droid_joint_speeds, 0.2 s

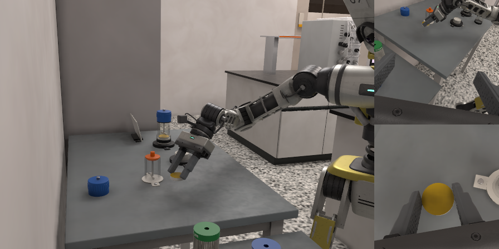R joints -13 54 18 117 -137 67 23, 443 -447 60, 66 -11 -74, -16 -99 0, 43. L joints 61 51 -44 110 124 -64 134, 405 67 278, -4 -92 -38, -100 7 -7, 110. Torso joints 410. Camera 1203 148 452, -78 -58 -25, -60 80 2

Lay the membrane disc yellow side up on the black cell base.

[-0.89, -0.38, 1.03, 0.46, -0.05, 0.18, 0.03, 0.63, 0.00, 0.00, 0.00, 0.00, 0.00, 0.00, 0.00, 0.00, 0.001]
